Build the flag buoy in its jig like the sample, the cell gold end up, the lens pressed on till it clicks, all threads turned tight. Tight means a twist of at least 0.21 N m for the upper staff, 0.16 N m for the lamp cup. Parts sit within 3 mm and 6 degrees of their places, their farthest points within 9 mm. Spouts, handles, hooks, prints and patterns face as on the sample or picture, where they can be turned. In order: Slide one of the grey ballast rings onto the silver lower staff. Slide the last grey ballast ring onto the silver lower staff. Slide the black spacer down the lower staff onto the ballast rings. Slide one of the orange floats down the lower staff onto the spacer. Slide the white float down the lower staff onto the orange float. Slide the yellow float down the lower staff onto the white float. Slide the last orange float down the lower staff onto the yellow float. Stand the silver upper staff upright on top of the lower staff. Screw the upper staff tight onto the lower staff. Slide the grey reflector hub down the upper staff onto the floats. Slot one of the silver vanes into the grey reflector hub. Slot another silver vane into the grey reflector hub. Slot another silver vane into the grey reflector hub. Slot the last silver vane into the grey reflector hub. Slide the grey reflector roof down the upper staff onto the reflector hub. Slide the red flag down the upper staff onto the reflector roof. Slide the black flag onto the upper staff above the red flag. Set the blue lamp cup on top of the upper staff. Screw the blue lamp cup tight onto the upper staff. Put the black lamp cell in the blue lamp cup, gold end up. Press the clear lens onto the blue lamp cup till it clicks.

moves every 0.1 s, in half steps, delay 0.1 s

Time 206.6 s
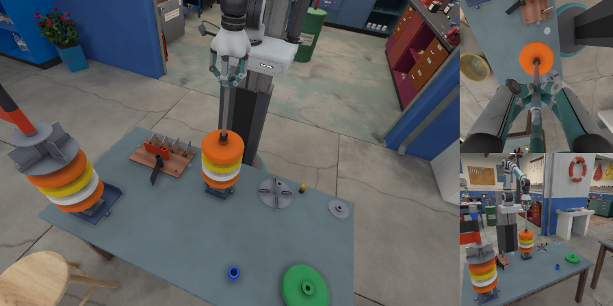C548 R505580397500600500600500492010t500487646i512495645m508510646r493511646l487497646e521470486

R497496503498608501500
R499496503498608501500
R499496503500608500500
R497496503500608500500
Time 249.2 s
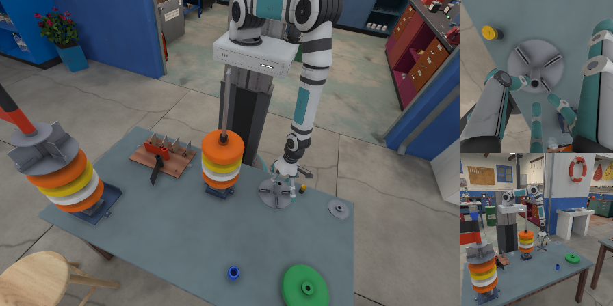C548 R574695392500600501400500503044t500470646i613464629m517524646r483524647l389464631e561534418

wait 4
R500496500
hold
hold
hold
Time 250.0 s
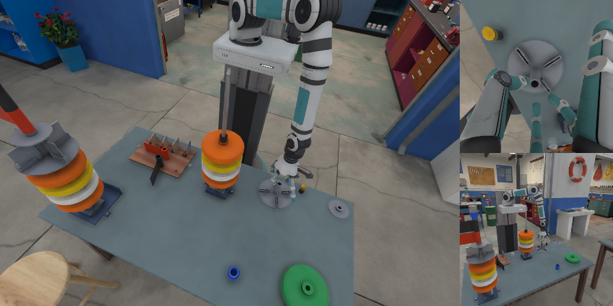C548 R574695391500600500400500503044t500470646i613464629m517524646r483524647l389464631e561534418

R502510504
R503524503499502498500
R502534504
R502538504497502499500
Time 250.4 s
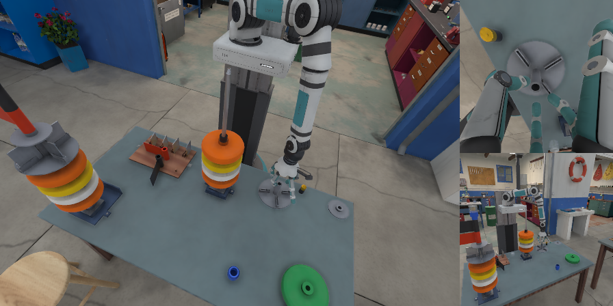C548 R575698392500600500400500504044t500470646i613464629m517524646r483524647l389464631e561537418

R502536504
R500534504
R499526503500500500500
R499518503t500501500m500499500r501499500l498499498
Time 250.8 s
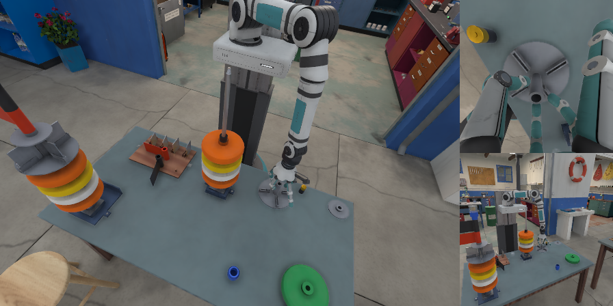C548 R575706392500600500400500505044t500470646i613464629m517524646r483524647l389464631e562544417

R500508500t500505500m497496500r503496500
Rt500508500m495494500r505493500
Rt500510500m494492500r506491500
Rt500510500m494492500r503496500
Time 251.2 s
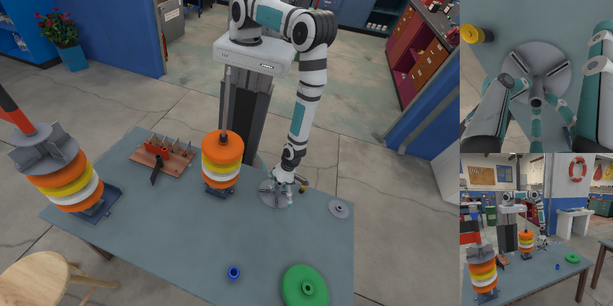C548 R575708392500600500400500505029t500477646i613464629m513519647r487518647l387463629e562547416

Rt500505500m497496500r503495500
Rt500500499m500499499r501498499
Rt500503498i499500501m499497498r503496498l501500501
Rt500507496i496501504m497495497r504494496l504501504
Rt500506497i493502507m497497498r503496497l508503507
